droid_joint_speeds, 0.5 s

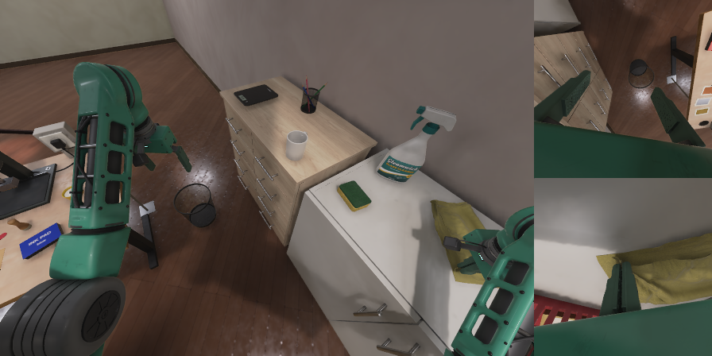R joints 14 26 27 67 105 152 174, 562 -417 133, 5 -19 -98, 97 24 0, 2. L joints 23 6 91 26 105 165 102, 489 439 258, 8 3 -100, -34 94 0, 104. Torso joints 164. Base. Head 23 52. Camera 269 29 660, 57 24 -79, 38 -92 0

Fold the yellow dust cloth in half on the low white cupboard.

[0.01, -0.05, 0.00, 0.07, -0.04, 0.05, -0.06, 0.78, 0.00, 0.00, 0.00, 0.00, 0.00, 0.00, 0.00, 0.00, 0.000, 0.000, 0.000, 0.000, 0.00, 0.00]
